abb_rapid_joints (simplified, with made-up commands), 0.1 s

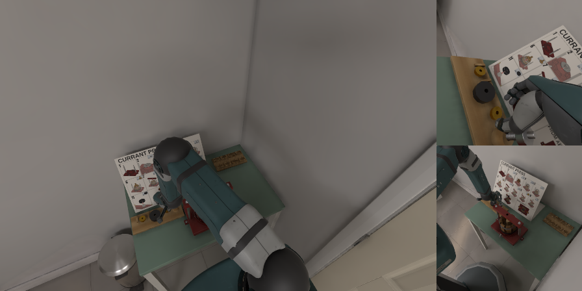R joints -20 72 98 -27 -10, 572 195 65, 5 -9 -99, 88 47 0, 42, tips 15 18 124, 24 75 125, 6 75 125. Torso joints 842. Base. Camera 14 143 1014, 64 -26 -72, -38 -93 0
MoveAbsJ [-19.9,71.8,97.9,-27.2,-9.9], v10, fine, tool0;
g_MoveTo 41.9;
Set_thumb [15.0,18.4,124.1];
Set_index [23.9,75.5,125.4];
Set_middle [6.4,75.2,125.3];
Set_torso [841.8];
Set_base [0.0,0.0,0.0];

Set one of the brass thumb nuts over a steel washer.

MoveAbsJ [-19.9,72.7,97.2,-27.4,-9.9], v40, fine, tool0;
g_MoveTo 42.3;
Set_thumb [15.0,17.5,124.3];
Set_index [23.8,75.4,125.5];
Set_middle [6.4,75.1,125.4];
